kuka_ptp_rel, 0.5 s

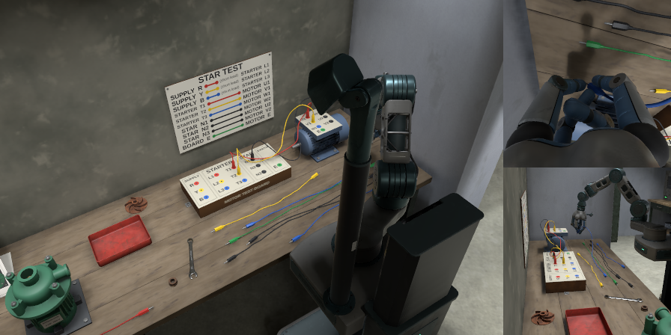R joints 73 -38 33 96 -5 42 -91, 491 -408 875, 16 -4 -99, 52 85 5, 0, tips 0 -16 158, 25 0 161, 0 -23 98, 5 0 141. Torso joints 571. Base. Camera -532 624 2006, 67 -32 -67, -49 -87 -7

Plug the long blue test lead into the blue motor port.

PTP_REL {A1 -1.64, A2 0.84, A3 -7.54, A4 5.67, A5 -4.68, A6 -1.70, A7 24.43}
